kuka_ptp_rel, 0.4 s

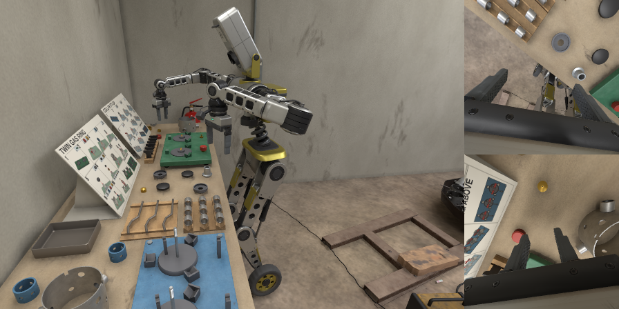R joints 111 76 -119 86 -85 82 -116, 426 -489 112, 1 -2 -100, -82 -57 0, 42. L joints 102 84 -83 134 -76 102 -113, 290 310 205, 0 0 -100, 27 -96 0, 110. Torso joints 429. Base. Camera 546 1205 571, -30 -87 -40, -95 33 1

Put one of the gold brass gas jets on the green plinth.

R: PTP_REL {A1 -7.96, A2 -6.23, A3 1.02, A4 -21.19, A5 6.81, A6 -3.46, A7 -16.12}
